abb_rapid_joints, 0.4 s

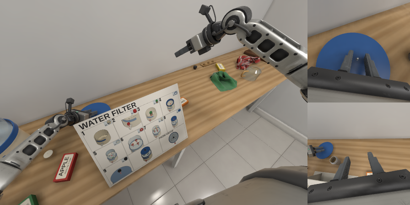R joints 62 64 -45 100 -100 61 0, 566 -286 364, 66 38 -65, 50 -87 0, 47. L joints 39 29 -48 55 -102 25 -37, 636 206 37, 68 -41 -61, -52 -85 0, 30. Torso joints 484. Base. Camera 117 -23 577, 66 -20 -73, -29 -96 0
T_ROB_R: MoveAbsJ [61.7,63.7,-45.2,100.1,-99.5,61.0,0.2], vmax, fine, tool0;
T_ROB_R: g_MoveTo 46.6;
T_ROB_L: MoveAbsJ [38.8,28.8,-48.3,55.3,-102.0,25.3,-36.8], vmax, fine, tool0;
T_ROB_L: g_MoveTo 29.9;
Set_torso [483.7];
Set_base [0.0,0.0,0.0];

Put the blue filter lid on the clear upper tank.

T_ROB_L: MoveAbsJ [38.7,28.2,-48.0,54.2,-100.9,25.1,-38.5], vmax, fine, tool0;
Set_base [-0.1,0.0,0.0];
